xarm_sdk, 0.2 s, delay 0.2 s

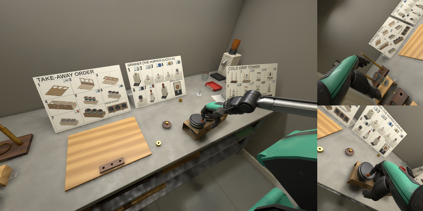R 376 -455 132, 0 -1 -100, 100 -3 0, 32, tips 15 14 124, 15 78 125, 7 43 74, -10 40 66, -21 39 59. L 422 403 245, 47 3 -88, -83 35 -43, 96, tips 15 10 124, 21 -104 125, 4 -104 125, -12 -105 122, -28 -102 104. Base. Head -26 36. Camera 113 -39 573, 68 -36 -64, -44 -90 4
right.set_servo_cartesian([375.6, -454.7, 132.5, 180.0, 0.7, 88.5])
right.set_gripper_position(279)
right.move_thumb(15.0, 14.2, 124.2)
right.move_index(14.9, 78.5, 125.2)
right.move_middle(6.7, 43.1, 73.9)
right.move_ring(-9.9, 40.4, 65.8)
right.move_little(-21.0, 39.1, 59.1)
left.set_servo_cartesian([421.9, 403.4, 245.1, -153.9, 10.8, -107.5])
left.set_gripper_position(850)
left.move_thumb(15.2, 10.0, 123.7)
left.move_index(21.0, -104.4, 124.7)
left.move_middle(3.9, -104.1, 125.1)
left.move_ring(-12.3, -105.1, 121.8)
left.move_little(-27.6, -101.7, 103.7)
base.move(0.0, 0.0, 0.0)
head.move(-26.5, 35.6)

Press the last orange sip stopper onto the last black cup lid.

right.set_servo_cartesian([375.6, -456.0, 134.6, 180.2, 0.7, 88.5])
right.set_gripper_position(285)
right.move_thumb(15.1, 14.3, 124.2)
right.move_index(14.9, 80.5, 125.2)
right.move_middle(6.7, 43.1, 74.1)
right.move_ring(-10.0, 40.1, 65.5)
right.move_little(-21.4, 39.3, 58.7)
left.set_servo_cartesian([422.2, 403.2, 245.1, -153.9, 10.8, -107.5])
left.move_thumb(15.4, 10.0, 123.9)
left.move_index(21.0, -104.4, 124.8)
left.move_middle(3.9, -104.2, 125.1)
left.move_ring(-12.2, -105.3, 121.7)
left.move_little(-27.9, -103.1, 102.9)
head.move(-26.4, 35.6)
